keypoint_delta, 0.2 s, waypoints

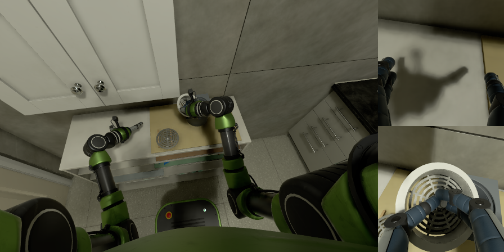R -2 617 488, -25 65 71, 90 -12 42, 0, tips 0 -9 145, 12 1 143, -12 13 147. L -330 725 427, -16 67 72, 98 0 21, 126, tips 0 75 145, 12 -74 147, -12 -74 147. Camera 1605, 0 86 51, 100 0 0

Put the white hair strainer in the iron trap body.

R508502539546531481545525480t500509496i500498499m500485494 L500500499
